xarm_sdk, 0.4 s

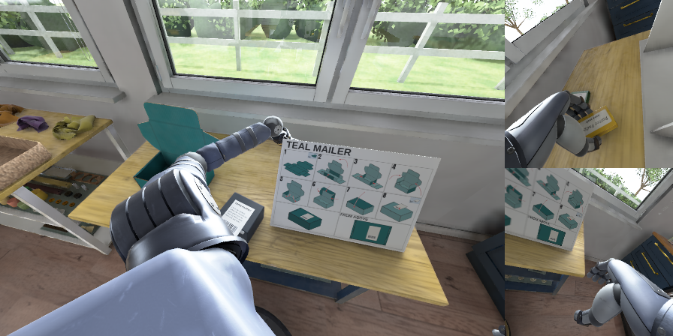R 441 -171 902, -3 14 -99, 92 40 3, 68, tips 15 5 124, 21 88 125, 4 89 125, -13 89 121, -27 90 109. L 553 452 799, 0 -14 -99, -99 11 -1, 42, tips 15 -16 124, 21 -73 125, 4 -73 125, -12 -73 122, -27 -70 109. Base. Head 58 45. Camera 94 69 1339, 38 60 -71, 85 -53 0
right.set_servo_cartesian([440.8, -171.5, 902.3, 178.1, -8.0, 113.7])
right.set_gripper_position(604)
right.move_thumb(14.7, 5.3, 124.3)
right.move_index(20.8, 88.4, 125.3)
right.move_middle(3.6, 88.5, 125.2)
right.move_ring(-12.6, 88.8, 121.3)
right.move_little(-27.4, 90.1, 108.9)
left.set_servo_cartesian([552.7, 452.2, 798.6, -179.2, -7.9, -96.5])
left.set_gripper_position(372)
left.move_thumb(15.2, -16.1, 124.2)
left.move_index(21.0, -73.3, 125.4)
left.move_middle(3.9, -72.8, 124.9)
left.move_ring(-12.3, -72.6, 122.0)
left.move_little(-27.3, -69.8, 109.1)
base.move(0.0, 0.0, 0.0)
head.move(58.0, 44.9)

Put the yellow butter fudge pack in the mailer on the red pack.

right.set_servo_cartesian([440.5, -171.6, 902.6, 178.1, -8.0, 113.7])
right.move_thumb(15.3, 5.7, 124.2)
right.move_index(20.8, 88.2, 125.3)
right.move_middle(3.6, 88.4, 125.2)
right.move_ring(-12.6, 88.6, 121.3)
right.move_little(-27.2, 90.8, 108.4)
left.set_servo_cartesian([560.2, 452.0, 808.1, -179.0, -8.6, -94.6])
left.set_gripper_position(241)
left.move_thumb(15.0, -23.3, 123.3)
left.move_index(21.0, -69.9, 124.6)
left.move_middle(4.1, -69.4, 124.1)
left.move_ring(-12.2, -71.3, 121.8)
left.move_little(-27.3, -69.5, 109.1)
base.move(0.1, 0.0, 0.0)
